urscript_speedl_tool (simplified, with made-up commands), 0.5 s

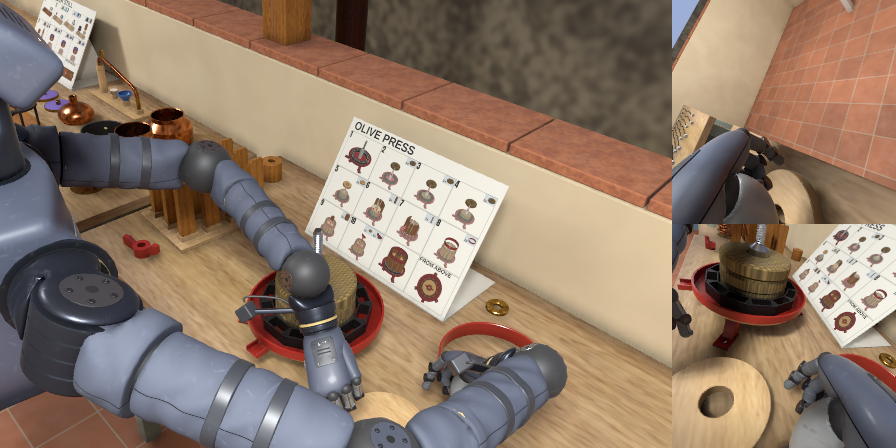R 193 765 633, -34 94 -6, -18 0 98, 48, tips 15 3 125, 15 90 126, 7 44 75, -10 40 66, -21 39 59. L 27 760 609, 23 97 4, -18 0 98, 49, tips 15 -3 125, 15 -90 126, 6 -43 74, -10 -40 66, -21 -39 60. Base. Camera 833, 2 56 83, 100 -4 0

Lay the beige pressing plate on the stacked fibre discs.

right: speedl(in_tool([-0.011, -0.002, 0.020, 0.00, 0.00, 0.01]), a=5)
right: rq_move(129)
right: set_thumb([0.001, 0.003, 0.000])
right: set_index([0.000, -0.003, 0.000])
right: set_middle([0.000, 0.000, 0.000])
right: set_ring([0.000, 0.000, 0.000])
right: set_little([0.000, 0.000, 0.000])
left: speedl(in_tool([0.007, -0.003, 0.028, -0.01, 0.00, 0.00]), a=5)
left: rq_move(128)
left: set_thumb([0.001, -0.003, 0.000])
left: set_index([0.000, 0.003, 0.000])
left: set_middle([0.000, 0.000, 0.000])
left: set_ring([0.000, 0.000, 0.000])
left: set_little([0.000, 0.000, 0.000])
set_base([0.000, 0.000, 0.000])
